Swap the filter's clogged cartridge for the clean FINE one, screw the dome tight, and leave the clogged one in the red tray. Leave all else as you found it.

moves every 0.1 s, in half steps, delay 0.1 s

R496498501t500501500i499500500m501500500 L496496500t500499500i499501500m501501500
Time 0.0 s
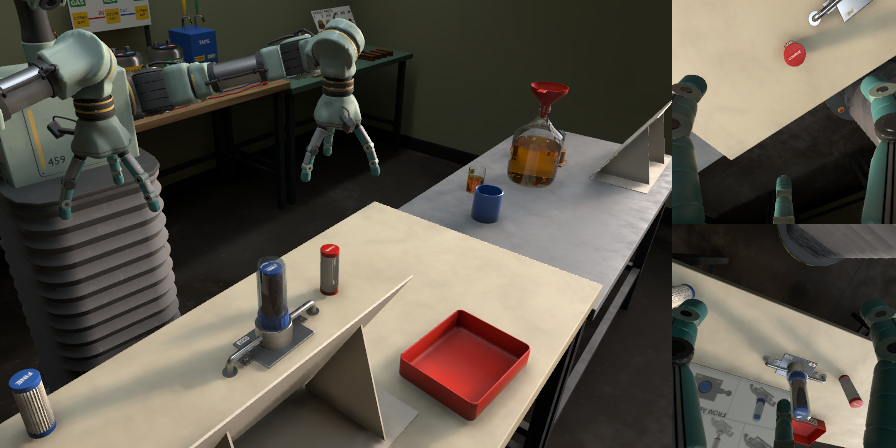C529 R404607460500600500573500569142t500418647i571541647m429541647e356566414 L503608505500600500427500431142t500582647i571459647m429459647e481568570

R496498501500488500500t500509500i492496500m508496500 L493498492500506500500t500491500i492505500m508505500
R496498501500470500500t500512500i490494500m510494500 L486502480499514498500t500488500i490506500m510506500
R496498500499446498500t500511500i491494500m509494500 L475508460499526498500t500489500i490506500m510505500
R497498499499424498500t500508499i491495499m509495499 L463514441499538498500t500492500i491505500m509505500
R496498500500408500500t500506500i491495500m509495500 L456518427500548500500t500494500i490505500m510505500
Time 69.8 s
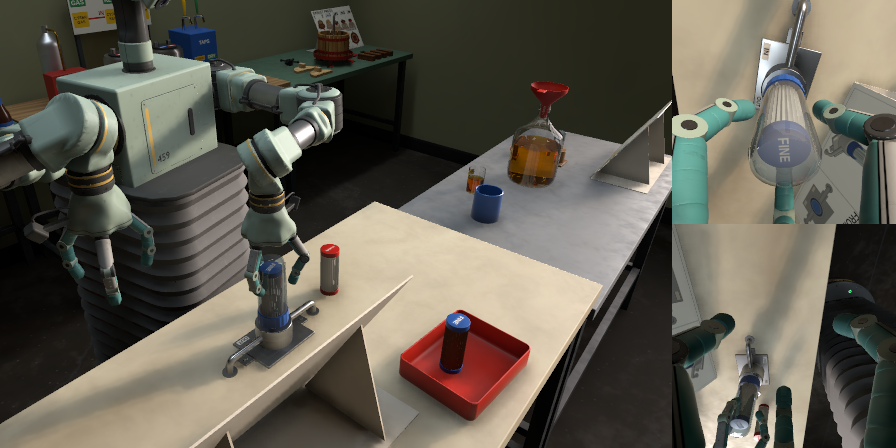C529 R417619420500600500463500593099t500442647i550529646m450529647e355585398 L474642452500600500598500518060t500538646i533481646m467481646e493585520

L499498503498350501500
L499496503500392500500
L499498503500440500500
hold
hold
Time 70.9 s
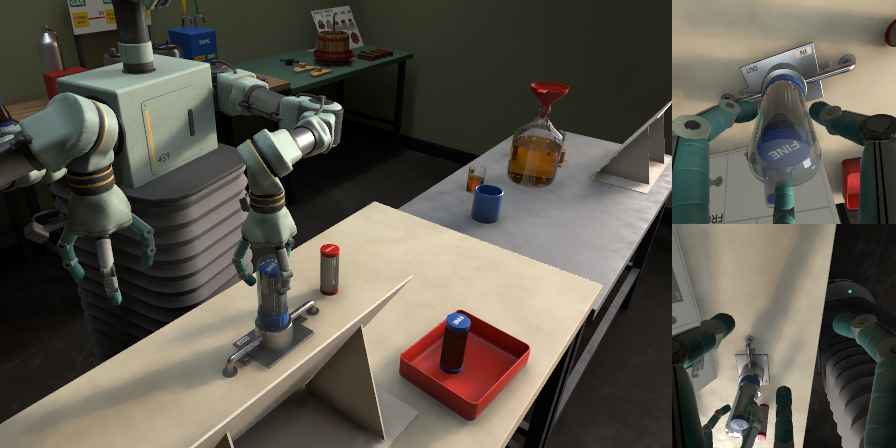C529 R417619420500600500463500593099t500442647i550529646m450529647e355585398 L474642452500600500545500589054t500535647i530482646m470483646e493590519

L499496503500532500500i500501500m500500501
L499498503500578500500t500489497i487508496m513507496
L499498503500620500500t500478492i475515488m526514488
L499498503500646500500t500471487i466520481m535519480e497476497
L499498503500654500500m533519481
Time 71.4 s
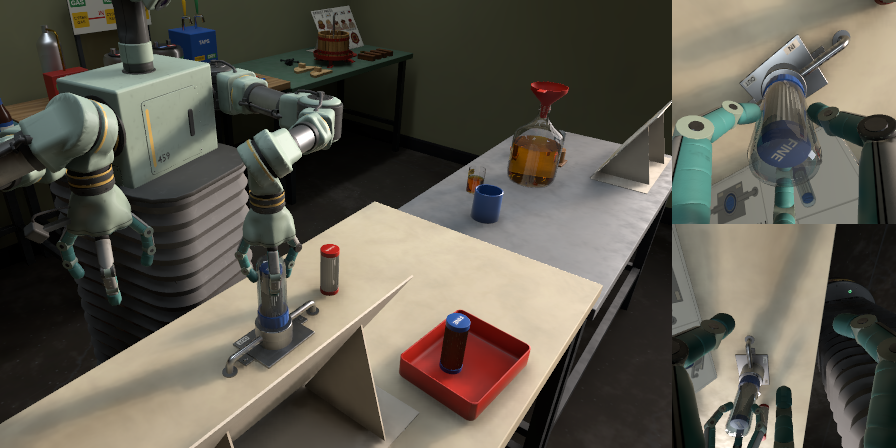C529 R417619420500600500463500593099t500442647i550529646m450529647e355585398 L474643452500600500579500562049t500533646i528483646m472484646e493588520

L499496503500658500500i468520481
L497496503500658500500t500473488
L497496503500658500500
L497496503500658500500
L499496503500658500500
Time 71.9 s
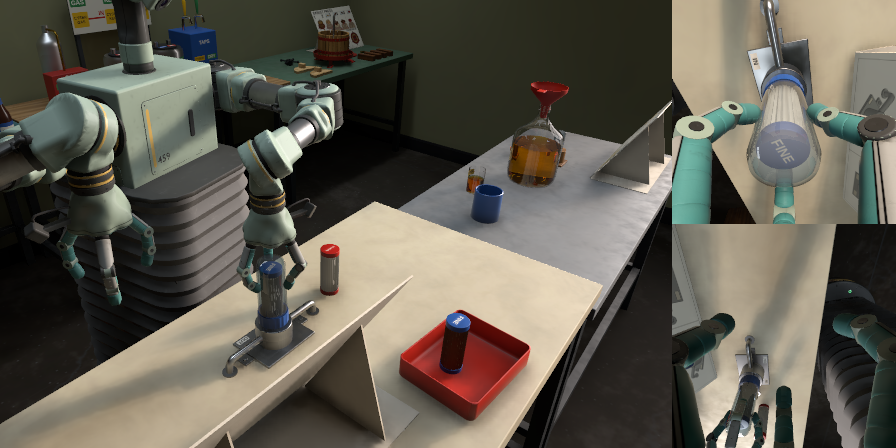C529 R417619420500600500463500593099t500442647i550529646m450529647e355585398 L474643452500600500590500457048t500532646i527483646m472484646e493582520

L499496503499658498500e495482498
L499496503499658498500
L499496503500658500500
L500496504500658500500
L499496503500658500500
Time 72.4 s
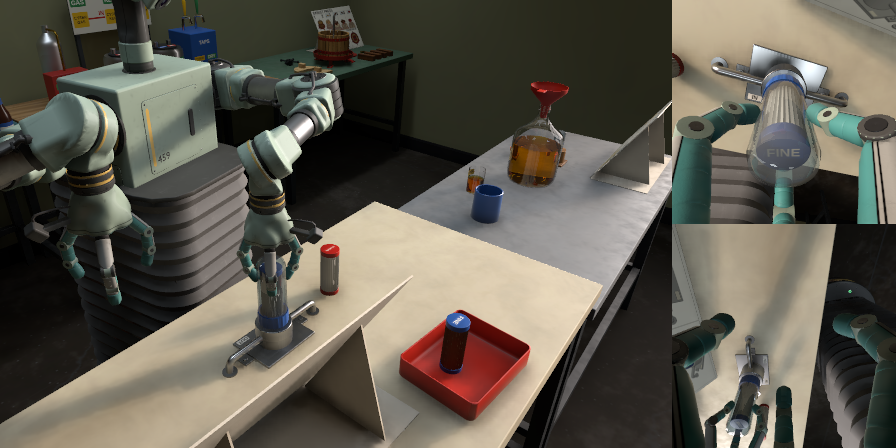C529 R417619420500600500463500593099t500442647i550529646m450529647e355585398 L474643452500600500501500400048t500532646i528483646m472484646e492578520

L499496503500658500500
L499496503500656500500
L499496503500656500500
L500496504500658500500i469522481m533518481e494492496
L499496503500658500500
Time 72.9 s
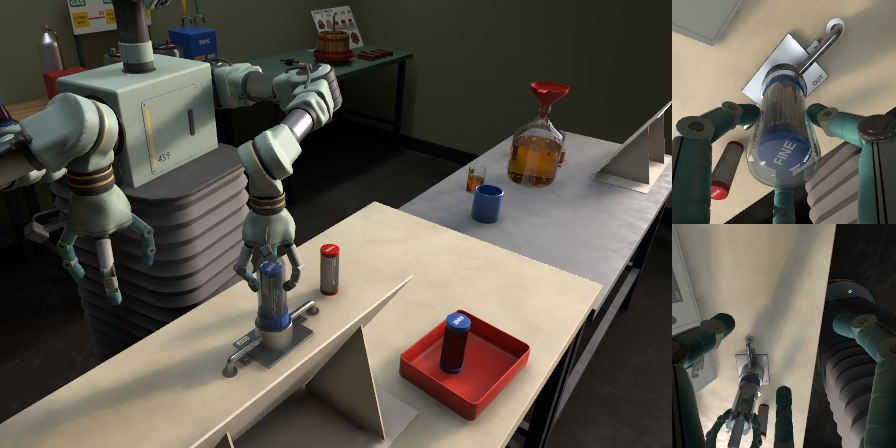C529 R417619420500600500463500593099t500442647i550529646m450529647e355585398 L474643452500600500411500454048t500532646i527483646m472484646e491573519

L499496503500658500500
L499496503500658500500
L499496503500632500500
L499496503500584500500
hold
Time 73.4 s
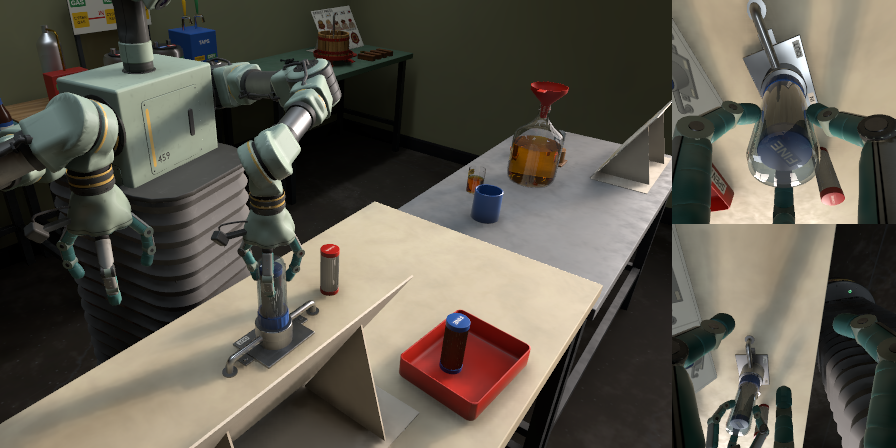C529 R417619420500600500463500593099t500442647i550529646m450529647e355585398 L474643452500600500416500554048t500532646i528483646m472484646e490571519

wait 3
Lt500480492i475517487m525514487
Lt500493498i491506497m509505497
L500498504498496501500t500501500i501500500m499500500
L500498504498488501500t500502500i502499500m498499500
L500498504500450500500t500503500i503498500m498498500
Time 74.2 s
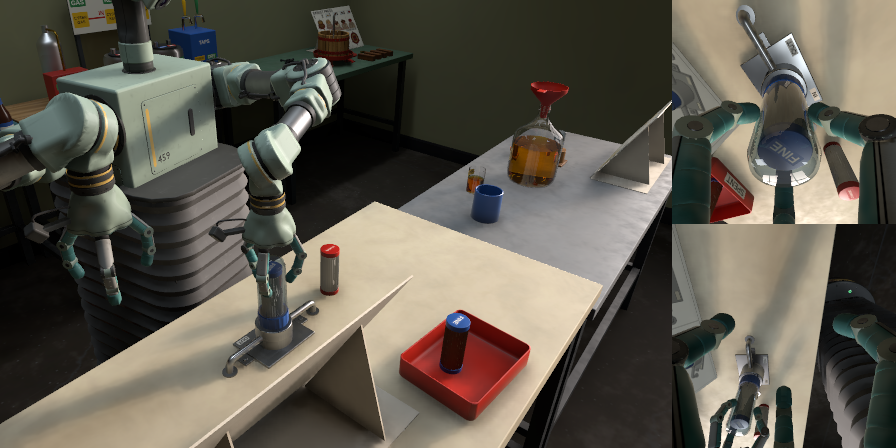C529 R417619420500600500463500593099t500442647i550529646m450529647e355585398 L474643452500600500421500561051t500534646i529483646m471483646e490571519

L500498504500408500500m498499500
L500498504500372500500t500502500m498499500e503520497
L497498503500358500500i501499500m498499500
L498498505500354500500t500501500i501500500m498499500
L500498504500354500500t500501500i502500500
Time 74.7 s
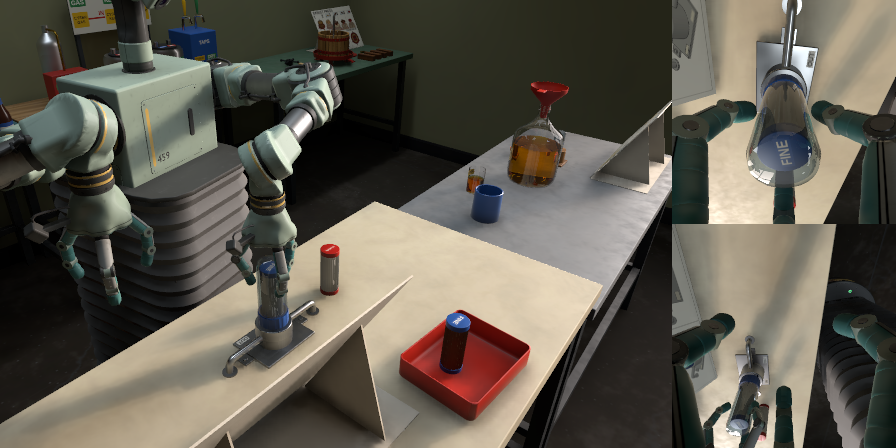C529 R417619419500600500463500593099t500442647i550529646m450529647e355585398 L474643452500600500400500495058t500537646i532481646m468482646e491573520

L500496504498352501500
L499496503497352499500
L499496503500352500500
L499496503500352500500
L499498503500352500500
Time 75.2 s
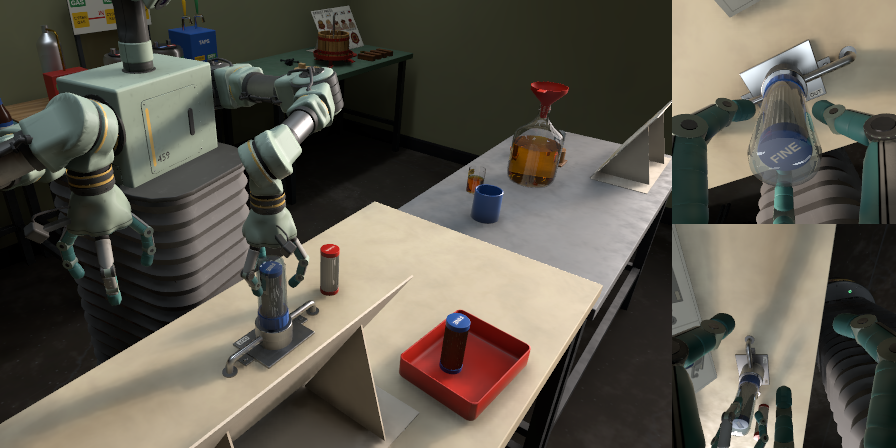C529 R417619420500600500463500593099t500442647i550529646m450529647e355585398 L474643452500600500454500411060t500538646i533481646m467481646e492575520

L497498503500352500500e501526497
L497498503498354501500
L499498503498354501500
L500496504500354500500
L500496504500352500500
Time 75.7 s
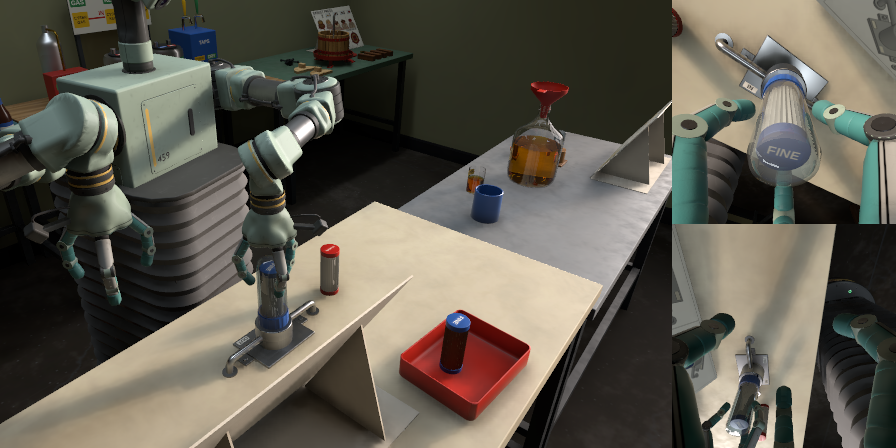C529 R417619420500600500463500593099t500442647i550529646m450529647e355585398 L474643452500600500553500415060t500538646i533481646m467481646e493579520

L499496503500352500500
L499498503500352500500
L499498503500352500500e499534496
L499498503500352500500
L497498503500354500500
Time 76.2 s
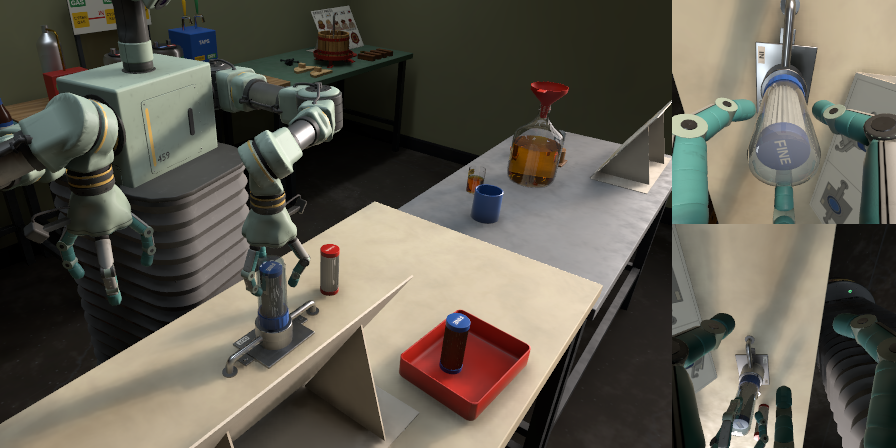C529 R417619420500600500463500593099t500442647i550529646m450529647e355585398 L474643452500600500600500503060t500538646i533481646m467481646e493584520

L497498503500360500500
L499498503500400500500
L499498503500444500500
hold
hold
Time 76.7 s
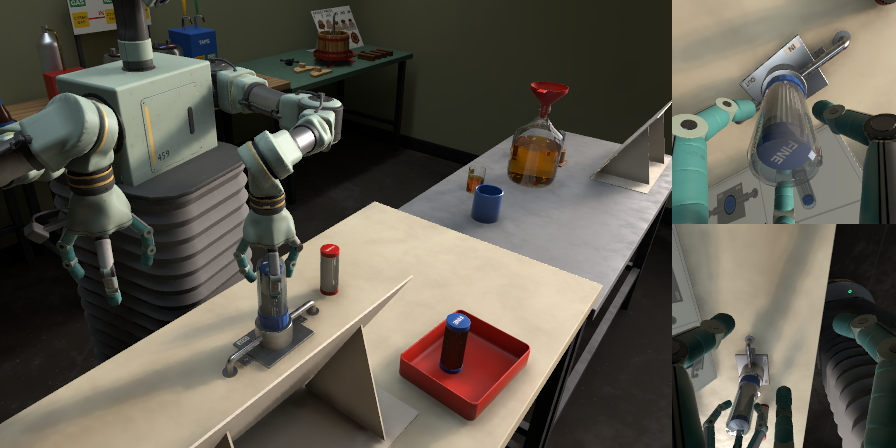C529 R417619420500600500463500593099t500442647i550529646m450529647e355584398 L474643452500600500571500570060t500538646i533481646m467481646e493589520

L500496504
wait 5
Lt500496500i496502500m504502500
L499496503497502499500
L499496503497504499500m504502500
L500496504499512498500t500496500i496502500m504502500
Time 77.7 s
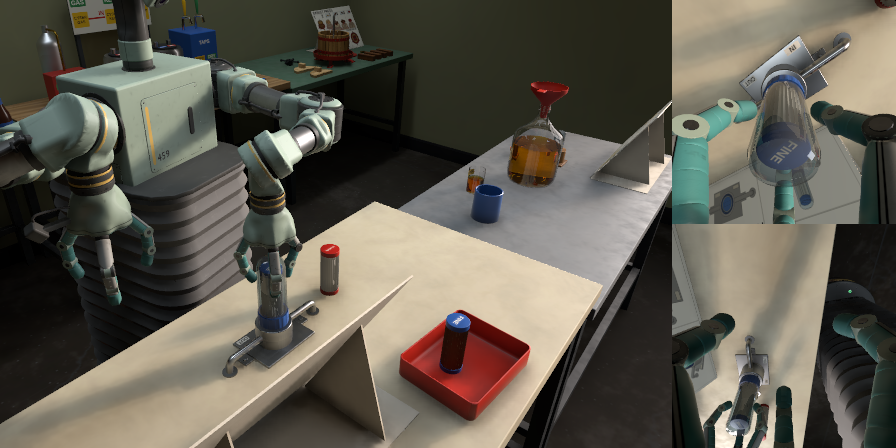C529 R417619420500600500463500593099t500442647i550529646m450529647e355584398 L474643452500600500571500571055t500535646i531482646m469482646e493589520

L500498504500552500500t500501500m499500500
L499498503500596500500t500491498i488507496m512507496
L499498503500630500500t500481493i476515489m526515488
L501498502500646500500t500472488i468520481m536519480
L500496504500650500500
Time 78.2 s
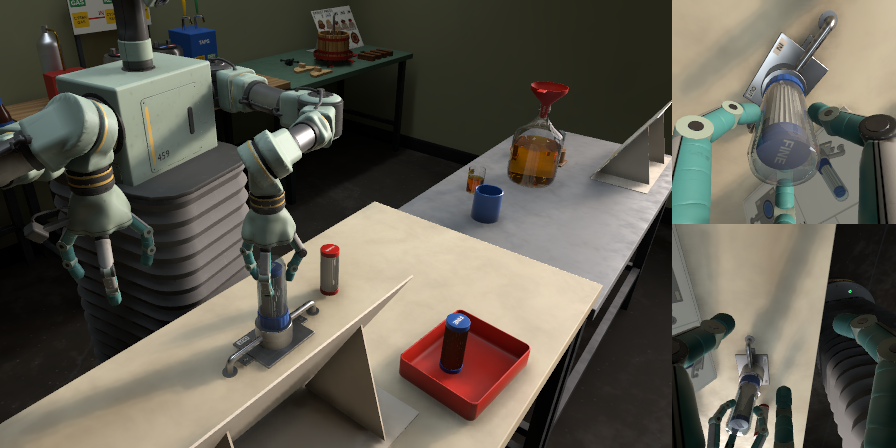C529 R417619420500600500463500593099t500442647i550529646m450529647e355584398 L474643452500600500593500535049t500533646i528483646m471484646e493586520

L500496504500652500500m534518481
L500496504499652498500i468519482
L500496504499652498500e493480494
L500496504499652498500t500475489
L500496504500652500500
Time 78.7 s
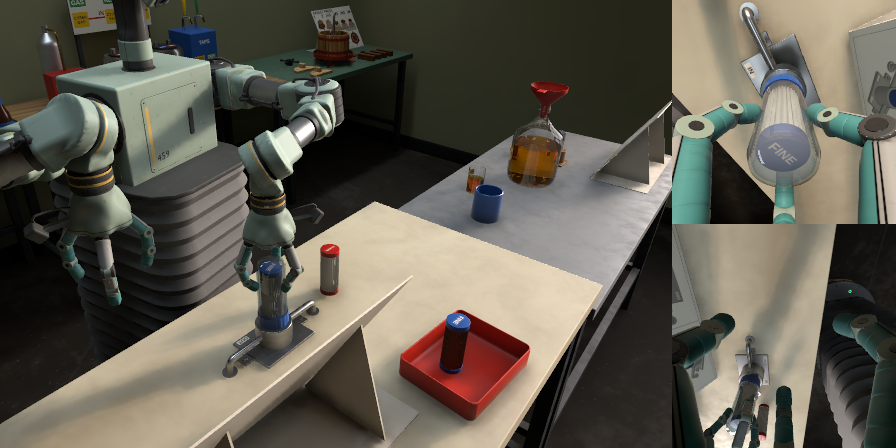C529 R417619419500600500463500593099t500442647i550529646m450529647e355584398 L474643452500600500576500435048t500532645i528484646m471484646e493580520

L500496504500652500500
L500496504501652497500
L500496504499652498500
L500496504499652498500
L500496504500652500500e494490496
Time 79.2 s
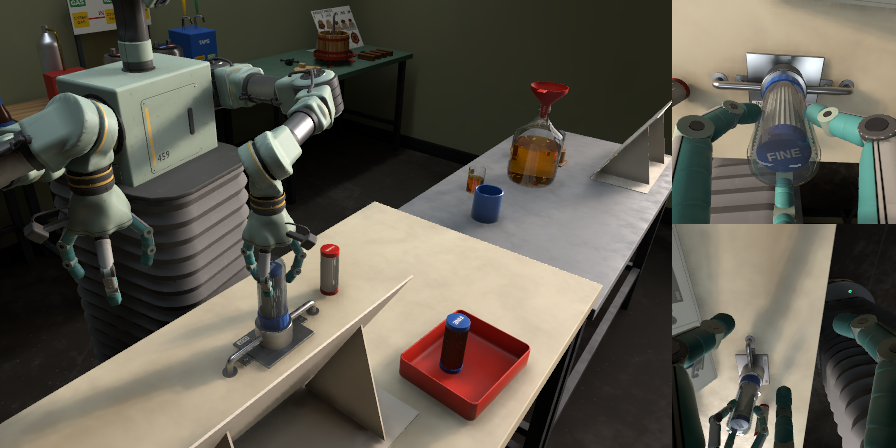C529 R417619419500600500463500593099t500442647i550529646m450529647e355585398 L474643452500600500480500402048t500532645i528484646m471484646e492576520

L500496504499652498500
L500496504499652498500m534517482
L500496504499650498500
L500496504500642500500
L500496504500630500500
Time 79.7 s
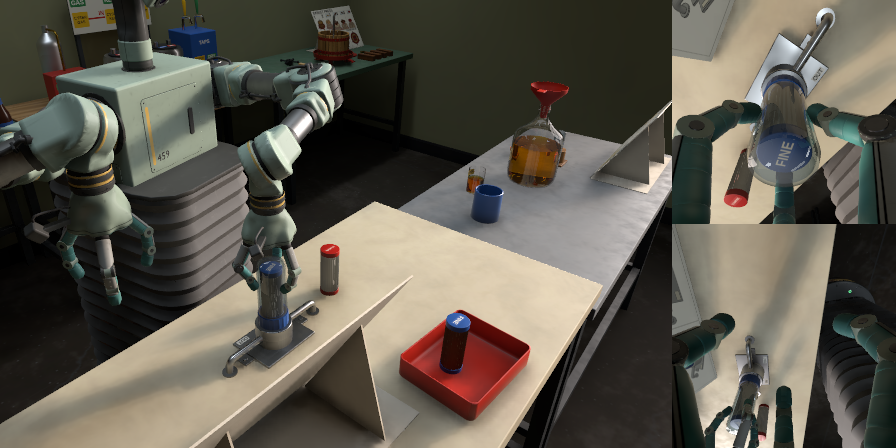C529 R417619420500600500463500593099t500442647i550529646m450529647e355584398 L474643452500600500404500471048t500532645i528484646m472484646e491573520

L500496504500612500500
L500496504499596498500
L500496506499580498500i474524483m538512481
L500496506499568498500i477529483m540507481
L501496504500546500500t500475489i479534482m541502481
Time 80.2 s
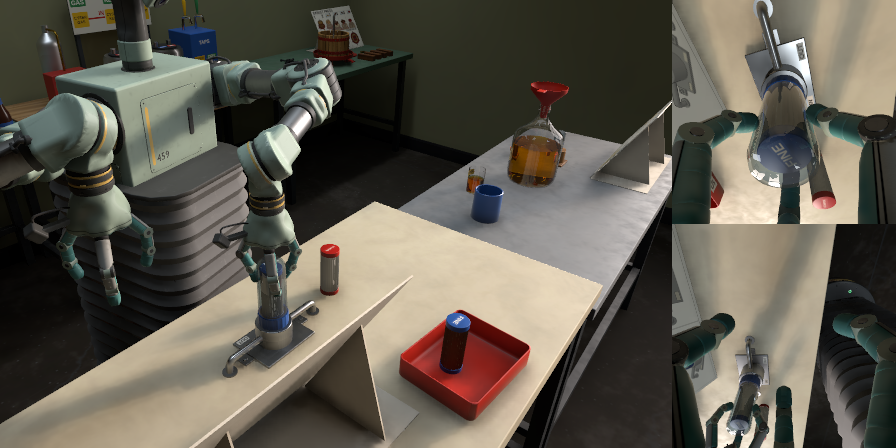C529 R417619419500600500463500593099t500442647i550529646m450529647e355584398 L473644452500600500411500545048t500531645i521475645m468493645e490571520

Li481538482m541499482
Li482540481m539495483
Li482542481m539493484
Lt499474489i483544480m539491484
Lt499474489i484545480m539489484
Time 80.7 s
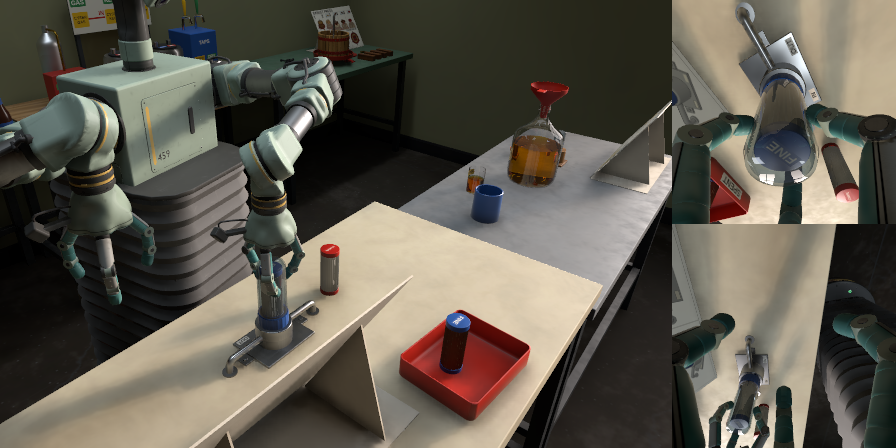C529 R417619420500600500463500593099t500442647i550529646m450529647e355584398 L474644452500600500420500560047t500531645i520473645m471496645e490570520

L498494501t500487495i484525490m522500492
L499496503499502498500t500501500i499500500m501500500
L500494504499500498500t500501500i501499500m499499500
Lt500502500i503499500m498497500
L500478506t500503500i504499500m498497500
L500452504t500508500i509499500m492491500
L500416504t500517500i519499501m487483501
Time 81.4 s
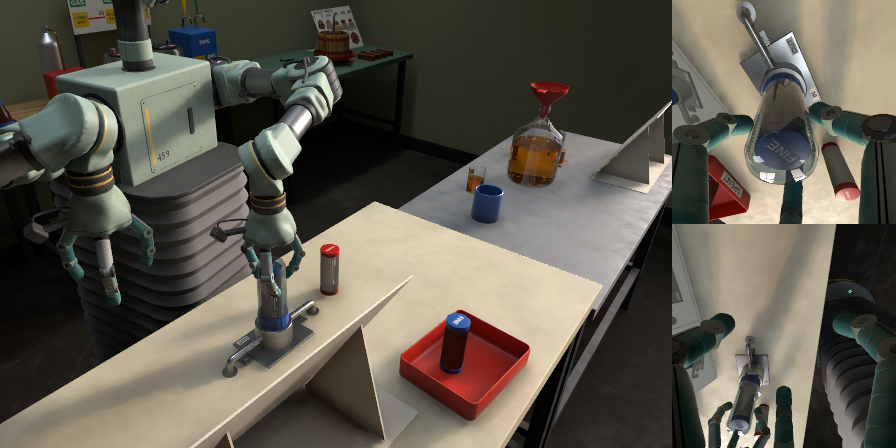C529 R417619419500600500463500593099t500442647i550529646m450529647e355584398 L474643452501600500420501560053t500535646i522471645m468495645e491570520

L500386504t500523501i525497502m482479502e484440508
L503378525t500524501i528495501m479479501
L509390559t500518500i521495500m484485500
L516418596t500510500
L525446625m496496500
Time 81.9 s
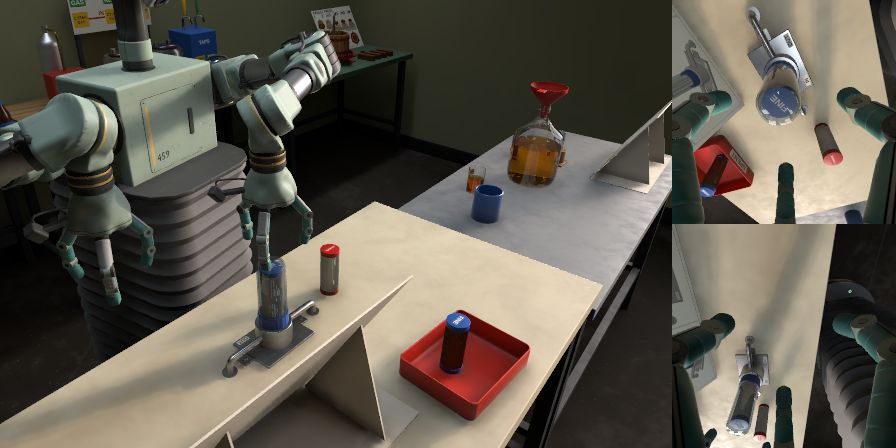C529 R417619419500600500463500593099t500442647i550529646m450529647e355584398 L475623455501600500420501560110t500564647i554467647m445470647e490557524

L528466639i502500500
L530476645
L525480631
L519484610
L511490577
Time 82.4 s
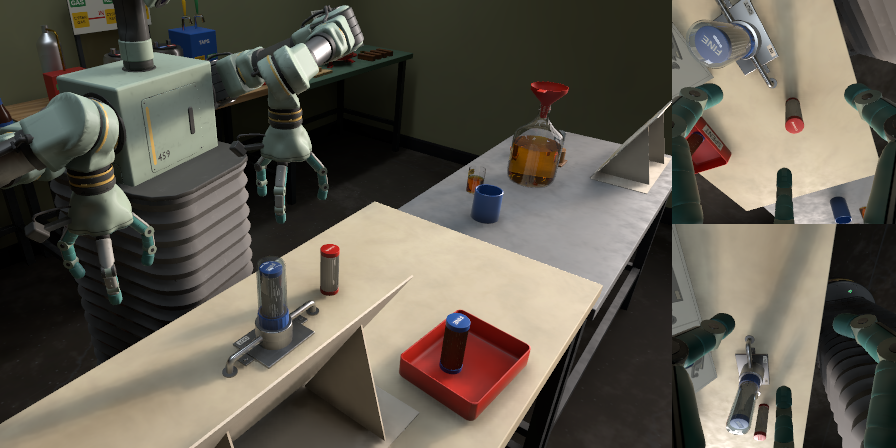C529 R417619420500600500463500593099t500442647i550529646m450529647e355584398 L480615481501600499420501560120t500568647i559466647m441466647e502549549

L508494544
hold
hold
hold
hold
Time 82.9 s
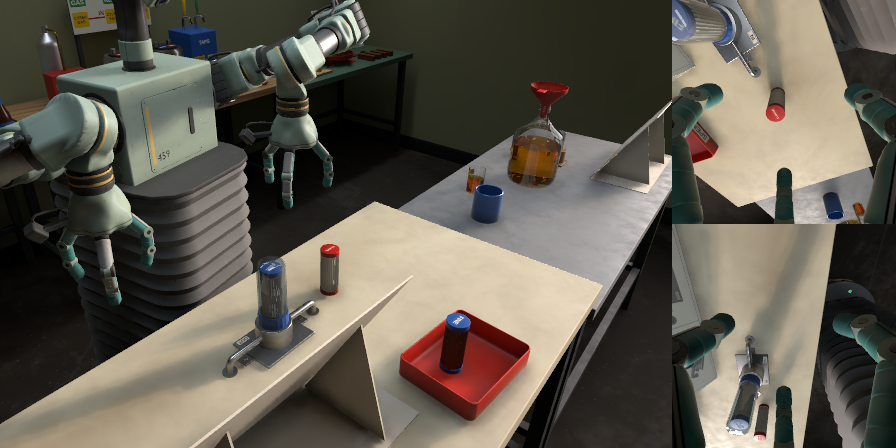C529 R417619419500600500463500593099t500442647i550529646m450529647e355584398 L482614491501600500420501560120t500568647i559466647m441466647e505548557

hold
hold
hold
hold
hold
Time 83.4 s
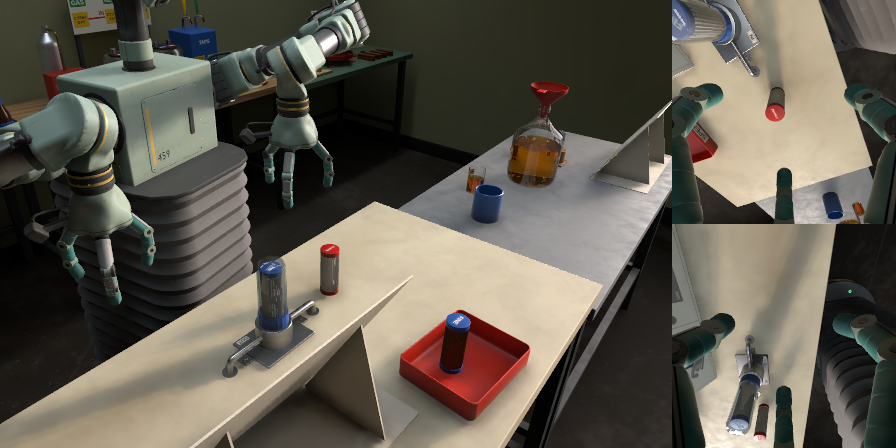C529 R417619420500600500463500593099t500442647i550529646m450529647e355584398 L482614491501600500420500560120t500568647i559466647m441466647e505548558

hold
hold
hold
hold
hold
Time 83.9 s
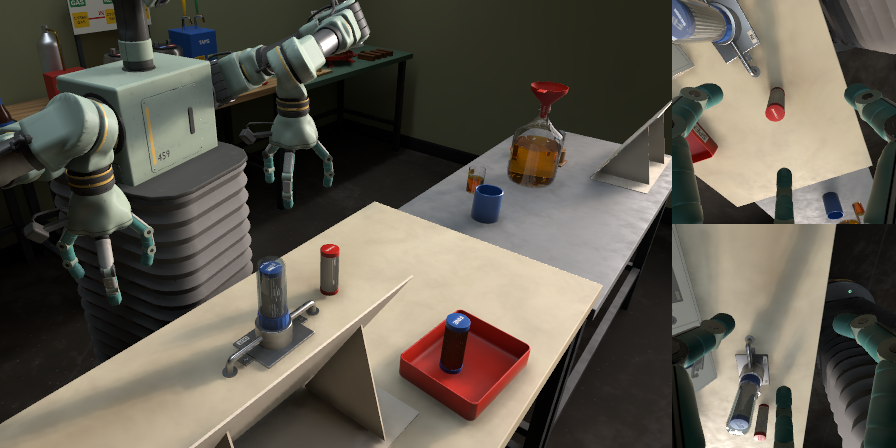C529 R417619420500600500463500593099t500442647i550529646m450529647e355584398 L482614491501600500420500560120t500568647i559466647m441466647e505548557

done
